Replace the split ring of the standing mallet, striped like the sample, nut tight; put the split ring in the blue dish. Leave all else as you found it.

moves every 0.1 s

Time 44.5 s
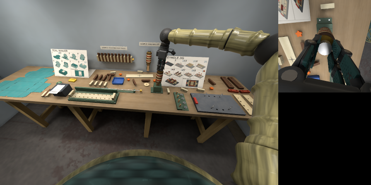C544 R547599429500600500467500406027e624530337

R500498499500450500500
R500498500500449500500e503511503
R500498500500449499500
R500498500500449500500e502509502
R500498499500449500500
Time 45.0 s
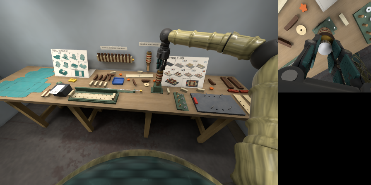C544 R547598429500600500558500419027e625536338

R499499499500449500500e502510502
R499500500500449500500
R500501500500449500500e502510502
R500500500501449500500
R499500500501449500500e503509501
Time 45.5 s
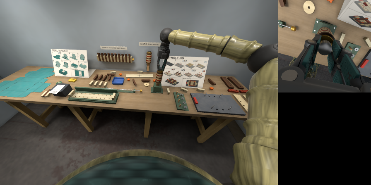C544 R547598429500600500600500502027e626541339

R499498500500456500500
R500496500500475500500
R500494499500492500500
R499491499
R499491500
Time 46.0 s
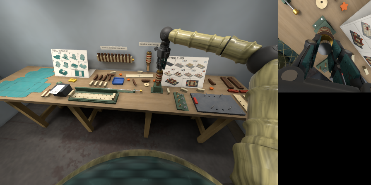C544 R547596429500600500591500542027e626541339

R499494500
hold
hold
R504499487e510503494
R509499473500501500500e522503485
